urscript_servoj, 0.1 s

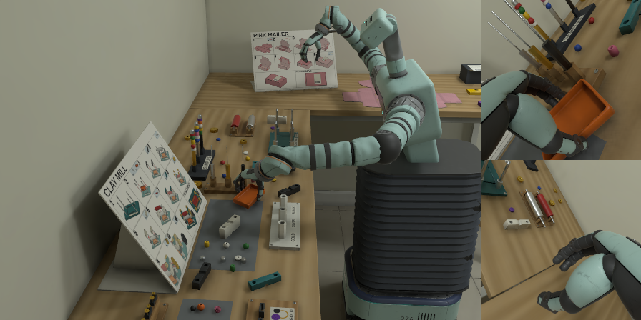R joints 9 94 53 118 145 -112 50, 400 -359 227, -1 0 -100, 91 42 0, 39, tips 12 13 104, 20 65 105, 6 65 105. L joints 58 91 -45 72 148 -60 -29, 599 479 25, 9 -16 -98, -86 48 -16, 50, tips 13 -7 105, 20 -71 106, 5 -70 105. Torso joints 127. Base. Camera 474 1831 783, 10 -90 -43, -99 -10 -2
servoj([0.1607, 1.6326, 0.9314, 2.0527, 2.5282, -1.9530, 0.8687]) # right
rq_move(131) # right
set_thumb([0.012, 0.013, 0.104]) # right
set_index([0.020, 0.065, 0.105]) # right
set_middle([0.006, 0.065, 0.105]) # right
servoj([1.0050, 1.5944, -0.7919, 1.2575, 2.5755, -1.0385, -0.5090]) # left
rq_move(95) # left
set_thumb([0.013, -0.007, 0.105]) # left
set_index([0.020, -0.071, 0.106]) # left
set_middle([0.005, -0.070, 0.105]) # left
set_torso([0.127])
set_base([0.000, 0.000, 0.0000])

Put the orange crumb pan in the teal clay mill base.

servoj([1.0240, 1.6039, -0.7884, 1.2575, 2.5750, -1.0618, -0.4848]) # left
rq_move(143) # left
set_thumb([0.014, -0.031, 0.101]) # left
set_index([0.019, -0.059, 0.105]) # left
set_middle([0.005, -0.057, 0.102]) # left
set_base([0.000, 0.000, -0.0001])
